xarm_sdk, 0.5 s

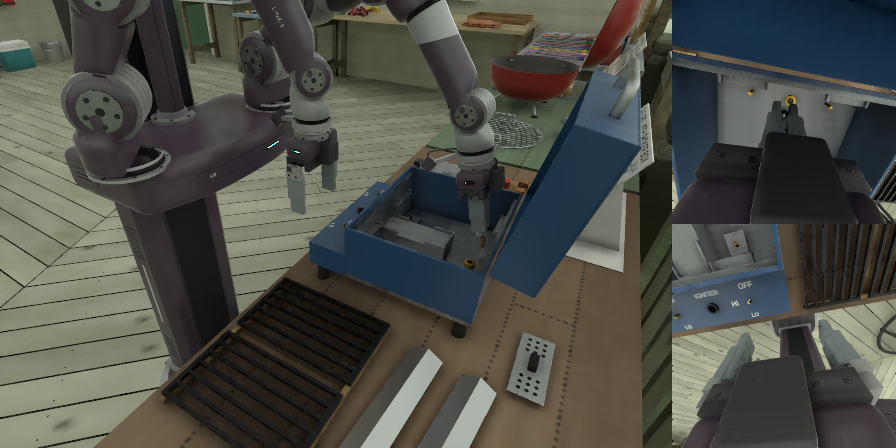R 286 23 207, 0 0 -100, 0 -100 0, 94. L 573 182 152, 25 0 -97, 0 -100 0, 10. Base. Camera 676 -523 594, -44 70 -56, 85 53 0
right.set_servo_cartesian([286.2, 23.2, 207.1, 179.9, 0.1, 0.0])
right.set_gripper_position(850)
left.set_servo_cartesian([572.8, 182.2, 152.4, -179.8, -14.7, 0.1])
left.set_gripper_position(94)
base.move(0.0, 0.0, 0.0)

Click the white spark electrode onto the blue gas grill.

right.set_servo_cartesian([286.3, 23.5, 207.0, 179.9, 0.1, 0.0])
left.set_servo_cartesian([570.0, 163.1, 108.0, -180.1, -15.0, 0.1])
left.set_gripper_position(0)
base.move(0.1, 0.1, 0.0)
